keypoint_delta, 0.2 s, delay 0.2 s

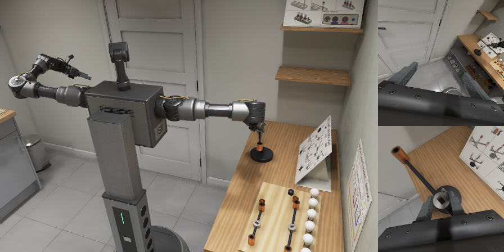R 390 968 1593, 45 75 47, 72 0 -69, 37. L -711 667 1875, 76 56 34, 49 -13 -86, 110. Base. Camera 1186, -3 50 87, 100 5 0

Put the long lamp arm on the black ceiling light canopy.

R523505517510498494496498506 L499500500
